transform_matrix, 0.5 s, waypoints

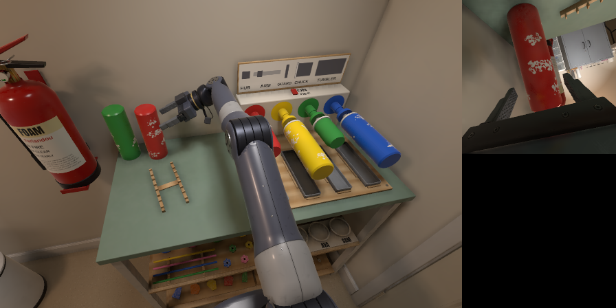R 729 235 167, 0 91 -41, -100 -1 -1, 88. Base. Head -12 44. Camera 22 136 637, 70 -15 -70, -21 -98 0
matrix: 0.009 -1.000 -0.002 0.729 -0.409 -0.005 0.913 0.235 -0.913 -0.008 -0.409 0.167; gripper: 0.088
base: 0.000 0.000 0.000
head: -0.210 0.768

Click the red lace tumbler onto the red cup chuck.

matrix: 0.001 -1.000 0.003 0.729 -0.410 0.002 0.912 0.295 -0.912 -0.002 -0.410 0.135
